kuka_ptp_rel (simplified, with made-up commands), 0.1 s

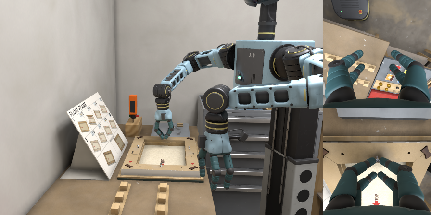R joints 63 76 -92 116 -106 70 60, 359 -320 46, -6 0 -100, -96 28 6, 6, tips 19 -10 131, 19 12 131, -19 8 130, -19 -8 130. L joints 66 81 -79 119 -99 81 129, 391 336 137, 0 0 -100, 0 100 0, 59, tips 18 38 131, 19 -38 131, -19 -38 131, -19 38 131. Torso joints 805. Base. Camera 716 1031 503, -24 -95 -22, -97 24 1

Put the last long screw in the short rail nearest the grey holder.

R: PTP_REL {A1 -0.14, A2 0.02, A3 -0.04, A4 -0.14, A5 -0.07, A6 -0.19, A7 -0.12}
R: GRIP(0.0)
L: GRIP(59.6)
